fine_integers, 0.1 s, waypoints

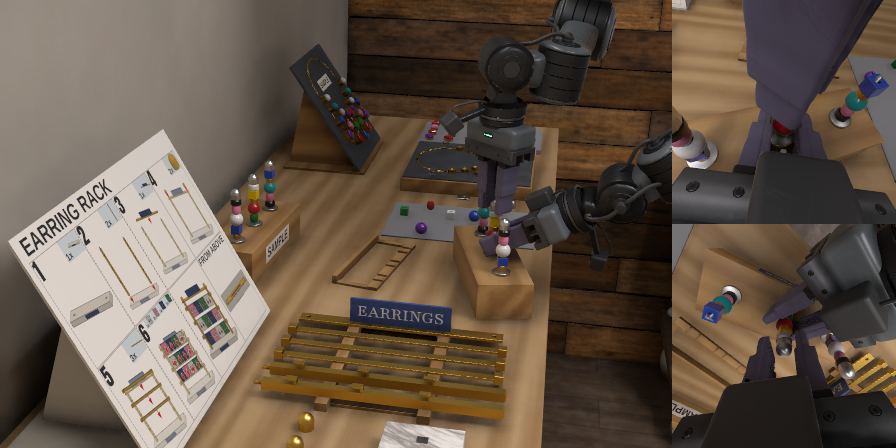R 248 78 139, 0 0 -100, -68 74 0, 24. L 247 77 75, 83 -26 -50, -30 -95 0, 26. Base. Camera 364 1515 655, 8 -93 -36, -100 -9 1
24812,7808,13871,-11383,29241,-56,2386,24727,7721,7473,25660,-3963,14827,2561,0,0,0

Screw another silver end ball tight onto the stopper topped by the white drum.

24744,7779,14031,-19709,24409,-39,2386,24703,7686,7474,25693,-4004,14772,0,4,36,-1
